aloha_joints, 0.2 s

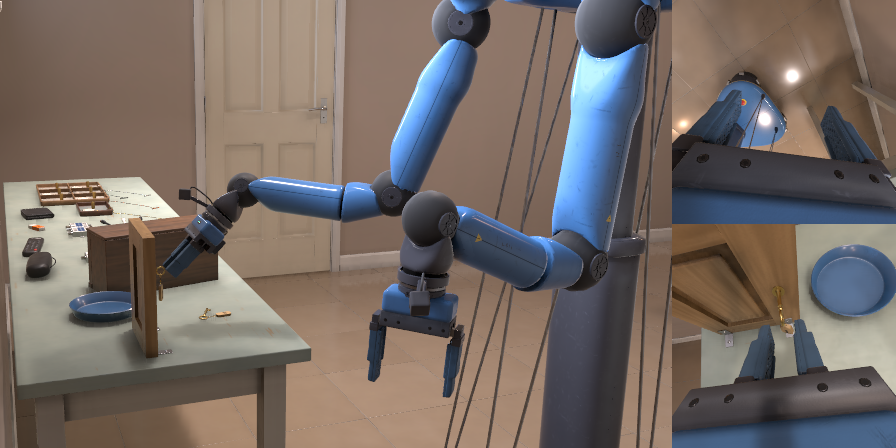R joints 33 13 82 26 -57 142, 607 -454 134, 71 -1 -71, -2 -100 0, 26. L joints 12 1 114 1 -110 -143, 438 286 161, 8 1 -100, 74 -67 6, 94. Torso joints 804. Base. Camera 956 1204 615, -39 -89 -22, -92 39 2
[0.202, 0.015, 1.984, 0.012, -1.918, -2.502, 1.00, 0.568, 0.230, 1.424, 0.455, -1.000, 2.477, 0.27, 0.804, 0.000, 0.000, 0.000]

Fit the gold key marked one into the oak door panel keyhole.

[0.202, 0.016, 1.983, 0.012, -1.918, -2.502, 1.00, 0.600, 0.168, 1.529, 0.464, -1.052, 2.465, 0.27, 0.804, 0.000, 0.000, 0.000]
